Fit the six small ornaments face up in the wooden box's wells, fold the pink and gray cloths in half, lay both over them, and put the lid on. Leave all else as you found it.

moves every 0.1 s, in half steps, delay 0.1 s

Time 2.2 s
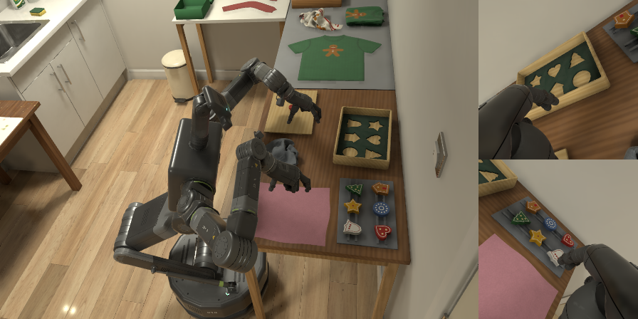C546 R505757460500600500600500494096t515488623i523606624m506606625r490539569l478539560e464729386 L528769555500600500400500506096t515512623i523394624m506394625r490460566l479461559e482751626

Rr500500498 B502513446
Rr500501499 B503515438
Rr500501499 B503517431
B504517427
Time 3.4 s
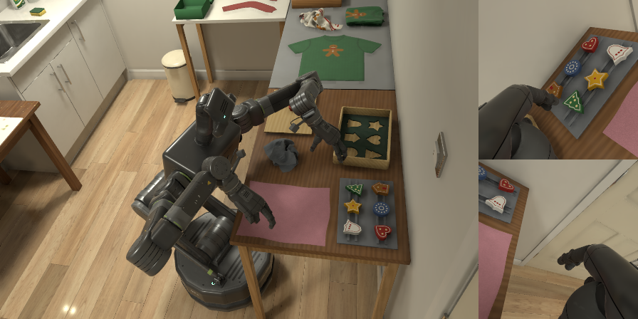C546 R477757434500600500584500445096t515488623i523606624m506606625r490540566l478539560e404729391 L544769505500600500416500555096t515512623i523394624m506394625r490460566l479461559e539751590

hold
hold
hold
hold
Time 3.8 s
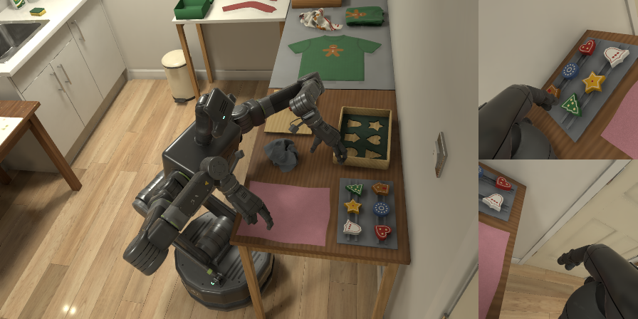C546 R476757433500600500583500444096t515488623i523606624m506606625r490540566l478539560e403729391 L544769504500600500417500555096t515512623i523394624m506394625r490460566l479461559e539751589

R485500484t500505501i500492501m500495500 L506506486503506503500t500495501i501508501m500505500
R468502462500498500500t500510501i500486501m500489500 L517516466506514505500t500490501i501514501m500511500
R449504436500496500500t500511501i501486501m500488500 L528526446509522508500t500488501i500514501m500512500
R439504420500496500500t500513500i501489500m500488500 L534532433511526509500t500487500i500511500m500512500
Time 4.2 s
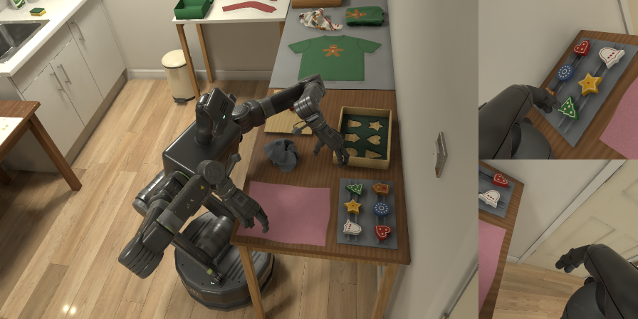C546 R472758429500600500584500445086t515495624i523594626m506598625r490540566l478539560e399732390 L546771500497600503420496560086t515505624i524406626m506402625r490460566l479461559e540752586

R432504412500496500500t500512500i500489500m500488500 L537536428514528511500t500489500i500504500m500511500
R429504410500494500500t500512500i500489500m500488500 L538538426514530511500t500494500i500504500m500505500
R429506410500494500500t500513500i500489500m500488500 L538538426514530511500t500498500i500499500m500501500
R429506410t500512500i500488500m500488500 L539538428512530511500t500493500i500504500m500502500
